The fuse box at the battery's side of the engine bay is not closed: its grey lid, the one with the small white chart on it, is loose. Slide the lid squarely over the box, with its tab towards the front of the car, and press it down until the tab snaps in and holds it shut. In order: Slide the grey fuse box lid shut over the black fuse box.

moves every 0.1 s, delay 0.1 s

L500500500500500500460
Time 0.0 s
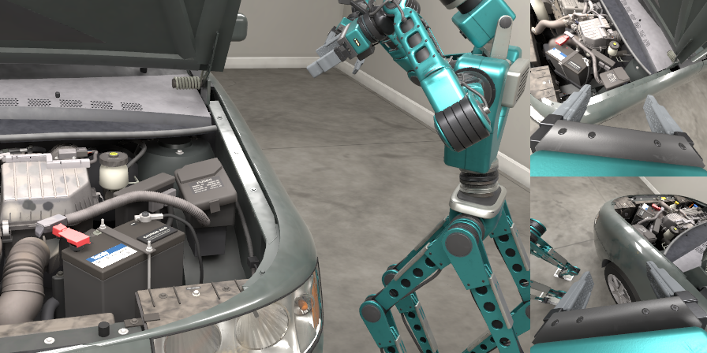C523 R562613735465561429409459510094e637626787 L534588622429564529525485596094e597594550

L495506502501499499460
L488514505502496498460
L480524508503494497460
L473532511504492495460
L470535513504491495460
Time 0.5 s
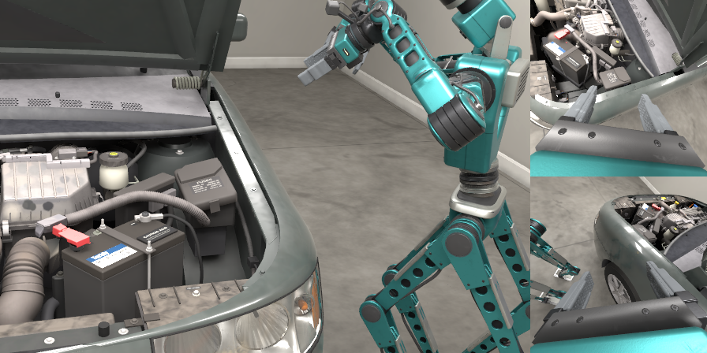C523 R562613735465561429409459510094e637626787 L528596625430566526518481597069e594594551

L468536515504490495460
L468536515505490495460
L469537515505490495460
L469536514505490495462
L469536514504490495500
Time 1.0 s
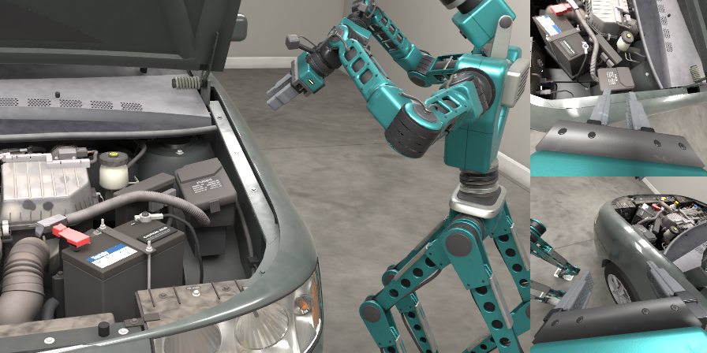C523 R562613735465561429409459510094e637626787 L510616633433571519497471596024e577602559

L469536514504490495500
L469537514505490495500
L469537513505491495500
L470537511505491495500
L471538510504490495500
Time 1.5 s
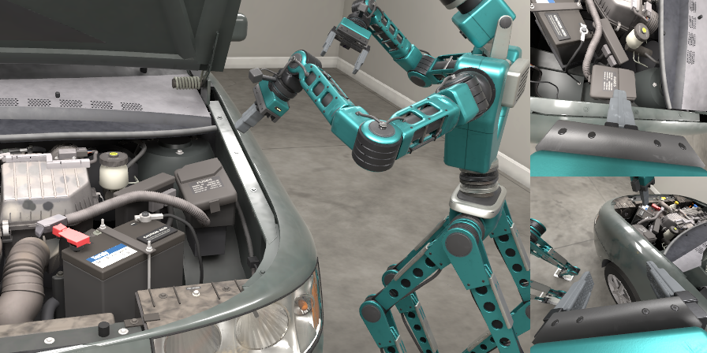C523 R562613735465561429409459510094e637626787 L493637641438577514476465591000e564615571

L471539508504490495500
L475535506504492496500
L481528503504493497500e494508512
L488517501503495498500
L495506499
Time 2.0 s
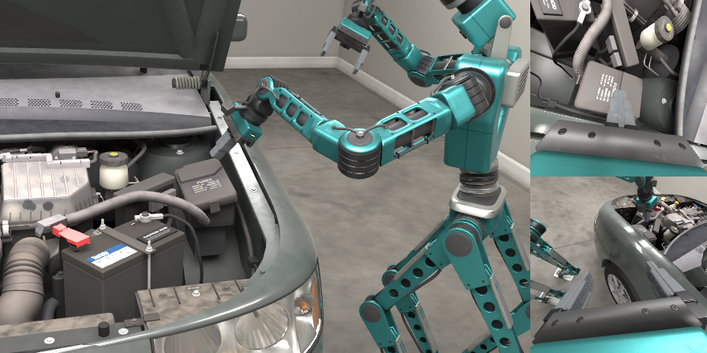C523 R562613735465561429409459510094e637626787 L480655644443581510459461583000e557624582

L500501500500500500500
hold
L500500500
L494506496
L487516491
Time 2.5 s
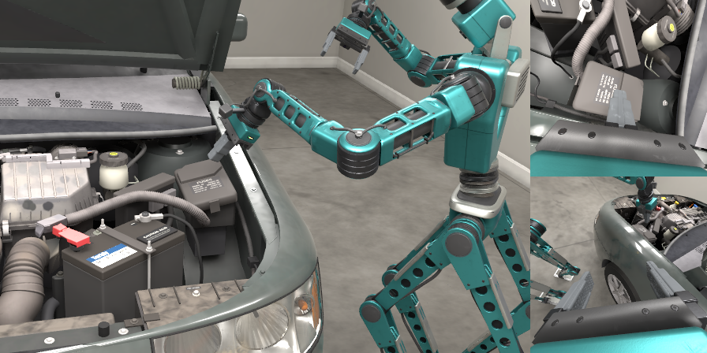C523 R562613735465561429409459510094e637626787 L480656644443581510459461582000e557624583

L484525490
L484529490501499500500
L489527493
L495520497
L499514500
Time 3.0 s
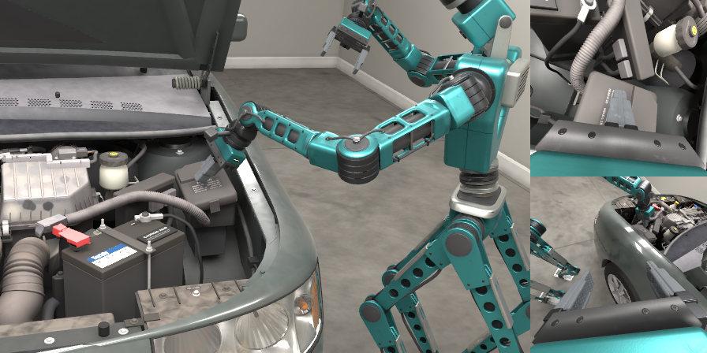C523 R562613735465561429409459510094e637626787 L472670640443582510458461582000e558628584

L501511500
L499507505
L497505512
L496505516
L498505515
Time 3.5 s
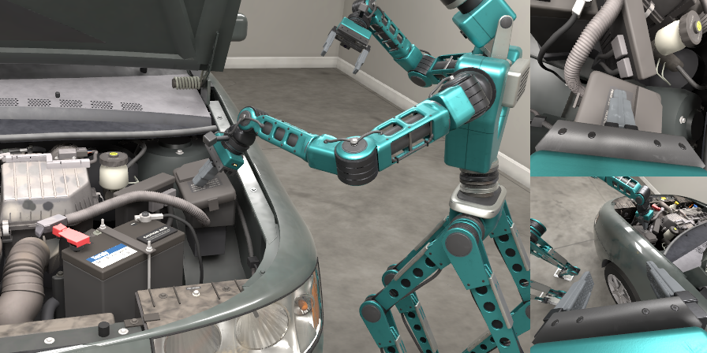C523 R563613735465561429409459510094e637626787 L471672643442581510458460582000e557630586

L499506511
L499506510
L499506510
L499506512
L499507509
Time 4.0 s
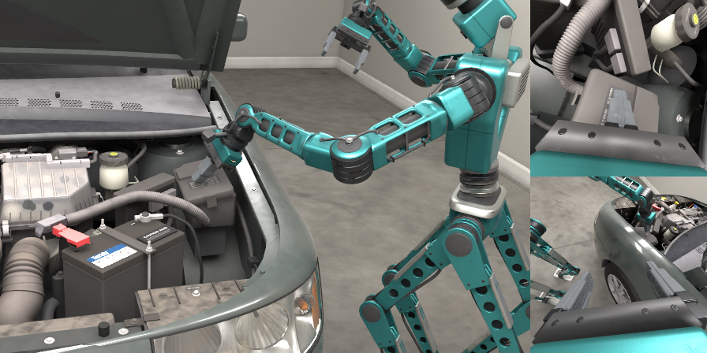C523 R562613735465561429409459510094e637626787 L470673647443581510458461582000e555631591

L501506503
L504507503500500499500
L509506504
L514506505
L515506504
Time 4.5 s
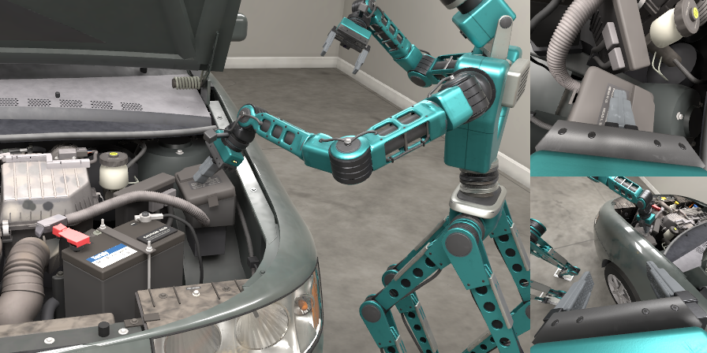C523 R563613735465561429409459510094e637626787 L472673649442581509458460582000e555631591

L510509503500501498500
L505512500500500498500
L503518499
L502524499
L502526499
